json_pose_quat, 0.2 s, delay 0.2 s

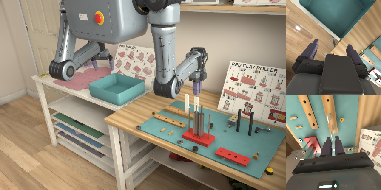R 414 -170 181, 0 0 -100, 100 1 0, 15. L 255 382 267, 23 12 -97, 49 -87 2, 94. Base. Camera -712 -811 783, 66 61 -43, 65 -76 -7
{"right": {"position": [0.414, -0.170, 0.181], "rotation": [0.000, 0.703, 0.711, 0.002], "gripper": 0.015}, "left": {"position": [0.255, 0.382, 0.267], "rotation": [0.026, -0.958, -0.254, -0.130], "gripper": 0.094}, "base": [0.000, 0.000, 0.000]}

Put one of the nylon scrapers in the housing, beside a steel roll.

{"right": {"position": [0.409, -0.171, 0.159], "rotation": [0.008, 0.706, 0.708, 0.009]}}
